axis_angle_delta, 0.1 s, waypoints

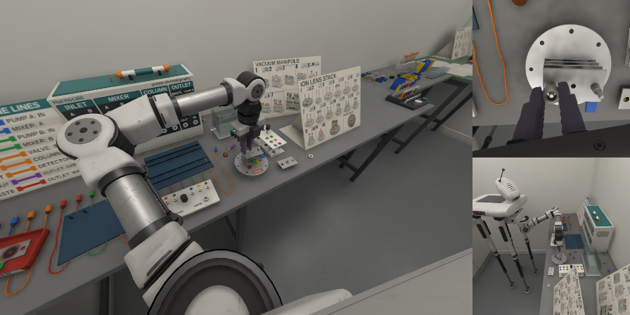R 656 -171 111, 0 0 -100, 40 -92 0, 17. Base. Camera 248 -21 505, 67 -18 -71, -26 -96 0

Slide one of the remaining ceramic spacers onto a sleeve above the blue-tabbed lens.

position: 0.0 0.0 -0.5; rotation: -0.02 -0.06 -1.00 7.5; gripper: 0.0
base: 0.0 0.0 0.0
